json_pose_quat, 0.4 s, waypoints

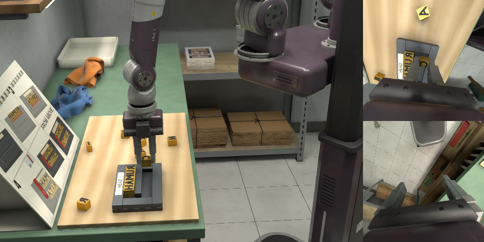R 330 -115 200, 0 0 -100, 0 100 0, 94. L 153 513 76, -1 -1 -100, -65 -76 1, 24. Base. Camera -659 1137 675, 66 -61 -44, -69 -73 -2
{"right": {"position": [0.330, -0.115, 0.200], "rotation": [0.001, 0.000, -1.000, 0.001], "gripper": 0.094}, "left": {"position": [0.153, 0.513, 0.076], "rotation": [0.006, 0.939, -0.344, -0.001], "gripper": 0.024}, "base": [0.000, 0.000, 0.000]}

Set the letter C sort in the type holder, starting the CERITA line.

{"right": {"rotation": [0.001, 0.000, -1.000, 0.000]}, "left": {"position": [0.152, 0.513, 0.072], "rotation": [0.007, 0.938, -0.346, -0.001], "gripper": 0.011}}
